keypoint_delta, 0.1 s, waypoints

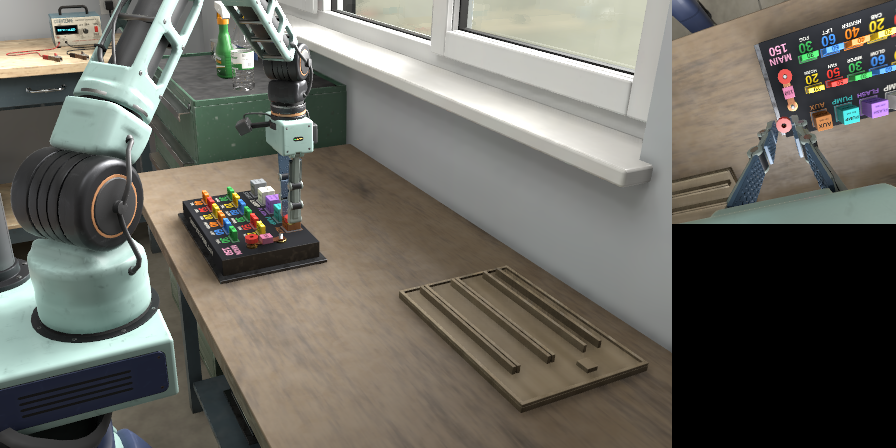R -85 524 1225, 0 100 -1, -41 1 91, 25. Base. Camera 645, 0 41 91, 100 0 0

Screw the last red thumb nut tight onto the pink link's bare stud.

R477521513500500503503501495 B500500500
